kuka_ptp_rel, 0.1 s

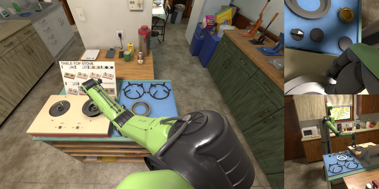R joints 39 -1 59 -106 162, 602 -166 972, 47 20 -86, -83 -25 -50, 0, tips 15 39 123, 24 52 124, 7 53 125, -10 43 56. Torso joints 881. Base. Head -45 50. Camera 105 -55 1632, 46 -45 -77, -71 -71 0

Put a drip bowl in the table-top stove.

PTP_REL {A1 0.02, A2 0.00, A3 -0.56, A4 0.53, A5 0.00}
